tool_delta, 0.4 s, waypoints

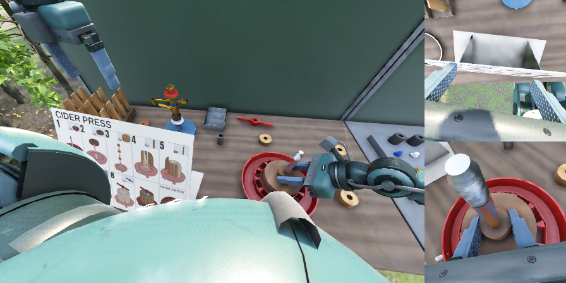R 220 418 222, -58 70 41, 57 -1 82, 41. L -262 168 321, 0 100 0, 93 0 -37, 110. Base. Head 22 50. Camera 536, 0 77 64, 100 0 0

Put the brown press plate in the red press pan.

R470500528500500500490 L500500500 B500500500 E500500
